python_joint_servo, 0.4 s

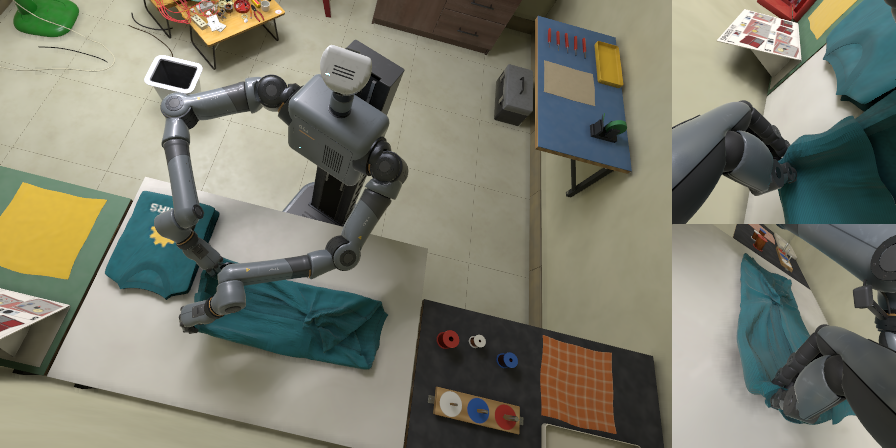R joints 64 59 -64 98 111 -52 -45, 579 -78 100, 1 11 -99, 10 99 11, 1, tips 15 33 123, 24 50 125, 6 52 125, -13 49 122. L joints 58 18 -42 65 43 -53 -5, 753 -8 100, 24 4 -97, -67 73 -14, 2, tips 15 -36 124, 24 -54 125, 6 -54 126, -13 -47 121. Torso joints 621. Base. Camera 727 311 1324, -38 -12 -92, -56 82 13
right.servo_j([1.112, 1.026, -1.124, 1.703, 1.941, -0.908, -0.782])
right.gripper.move(0.001)
right.move_thumb(0.015, 0.033, 0.123)
right.move_index(0.024, 0.050, 0.125)
right.move_middle(0.006, 0.052, 0.125)
right.move_ring(-0.013, 0.049, 0.122)
left.servo_j([1.008, 0.311, -0.741, 1.137, 0.745, -0.920, -0.091])
left.gripper.move(0.002)
left.move_thumb(0.015, -0.036, 0.124)
left.move_index(0.024, -0.054, 0.125)
left.move_middle(0.006, -0.054, 0.126)
left.move_ring(-0.013, -0.047, 0.121)
torso.move(0.621)
base.move(0.000, 0.000, 0.000)

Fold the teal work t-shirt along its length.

right.servo_j([1.119, 1.091, -1.037, 1.670, 2.036, -1.007, -0.841])
right.gripper.move(0.000)
right.move_thumb(0.023, 0.074, 0.102)
right.move_index(0.022, 0.024, 0.111)
right.move_middle(0.006, 0.038, 0.117)
right.move_ring(-0.012, 0.048, 0.121)
left.servo_j([1.019, 0.285, -0.712, 1.161, 0.695, -0.821, -0.061])
left.gripper.move(0.000)
left.move_thumb(0.023, -0.079, 0.100)
left.move_index(0.022, -0.028, 0.112)
left.move_middle(0.006, -0.039, 0.117)
left.move_ring(-0.012, -0.047, 0.121)
